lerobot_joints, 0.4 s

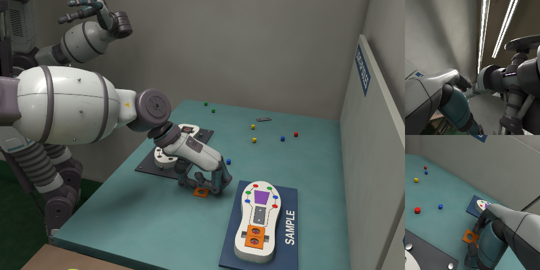R joints -3 68 -18 109 24 -49 70, 519 -518 -1, 5 7 -100, 90 -43 2, 14, tips 24 33 133, 26 82 135, 9 54 90. L joints -8 13 -6 133 127 -93 0, 163 39 345, -87 -49 1, -40 72 -57, 119, tips 21 13 152, 30 -130 154, 6 -130 154. Torso joints 568. Base. Camera 395 -1182 525, 16 86 -48, 99 -17 1
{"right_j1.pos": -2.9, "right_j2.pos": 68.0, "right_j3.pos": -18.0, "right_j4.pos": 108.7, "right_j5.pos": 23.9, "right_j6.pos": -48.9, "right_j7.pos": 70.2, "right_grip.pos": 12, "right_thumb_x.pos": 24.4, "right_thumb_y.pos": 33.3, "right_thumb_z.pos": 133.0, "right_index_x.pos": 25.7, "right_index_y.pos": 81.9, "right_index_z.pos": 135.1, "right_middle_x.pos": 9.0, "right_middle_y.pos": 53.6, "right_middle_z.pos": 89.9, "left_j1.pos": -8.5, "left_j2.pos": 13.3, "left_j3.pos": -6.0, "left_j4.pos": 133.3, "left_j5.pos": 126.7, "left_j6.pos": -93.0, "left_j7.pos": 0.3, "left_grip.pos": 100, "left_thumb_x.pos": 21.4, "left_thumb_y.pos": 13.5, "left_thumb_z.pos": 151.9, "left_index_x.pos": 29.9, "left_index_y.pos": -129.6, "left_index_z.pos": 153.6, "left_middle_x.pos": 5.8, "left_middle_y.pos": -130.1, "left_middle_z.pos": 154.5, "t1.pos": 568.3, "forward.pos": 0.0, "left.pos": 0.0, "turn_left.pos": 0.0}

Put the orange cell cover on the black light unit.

{"right_j1.pos": -3.6, "right_j2.pos": 70.1, "right_j3.pos": -16.5, "right_j4.pos": 111.4, "right_j5.pos": 24.9, "right_j6.pos": -50.6, "right_j7.pos": 71.2, "right_grip.pos": 0, "right_thumb_x.pos": 24.4, "right_thumb_y.pos": 38.1, "right_thumb_z.pos": 131.1, "right_index_x.pos": 26.8, "right_index_y.pos": 76.5, "right_index_z.pos": 133.0, "right_middle_x.pos": 9.0, "right_middle_y.pos": 53.5, "right_middle_z.pos": 83.8, "left_j1.pos": -8.5, "left_j2.pos": 13.3, "left_j3.pos": -6.0, "left_j4.pos": 133.3, "left_j5.pos": 126.7, "left_j6.pos": -93.0, "left_j7.pos": 0.3, "left_grip.pos": 100, "left_thumb_x.pos": 21.3, "left_thumb_y.pos": 13.5, "left_thumb_z.pos": 151.9, "left_index_x.pos": 29.9, "left_index_y.pos": -129.5, "left_index_z.pos": 153.6, "left_middle_x.pos": 5.7, "left_middle_y.pos": -130.0, "left_middle_z.pos": 154.5, "t1.pos": 568.3, "forward.pos": -0.1, "left.pos": 0.0, "turn_left.pos": 0.0}
